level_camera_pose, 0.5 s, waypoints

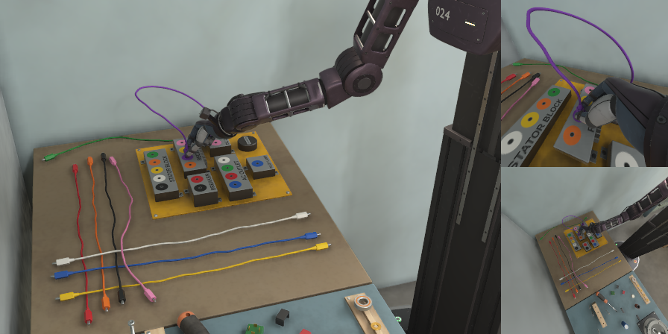R -157 789 1283, -58 79 -18, -27 2 96, 0, tips 14 31 104, 14 49 106, 6 38 52, -9 36 46, -19 36 42. Base. Camera 829, -1 55 84, 100 1 0
R461697571442579482473502596000t500500500i500500500m500500500r500500500l500500500 B500500500

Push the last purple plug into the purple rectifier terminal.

R461696571442580482473502596010t499492500i499506500m500498506r500499503l500499502
